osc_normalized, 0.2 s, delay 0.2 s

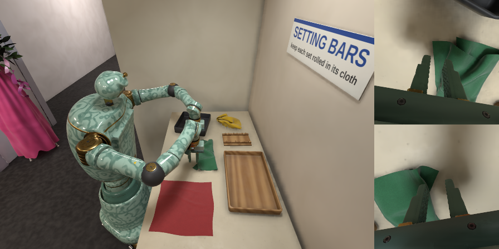R 537 -104 55, -1 0 -100, -100 5 1, 27. L 544 87 55, -1 0 -100, 100 -3 -1, 20. Base. Camera 577 -816 786, -7 82 -57, 100 5 -5

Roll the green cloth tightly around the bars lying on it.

[0.008, -0.007, -0.026, 0.000, 0.000, 0.000, 0.69, 0.004, 0.006, -0.031, 0.000, 0.000, 0.000, 0.69, 0.000, 0.000, 0.000]
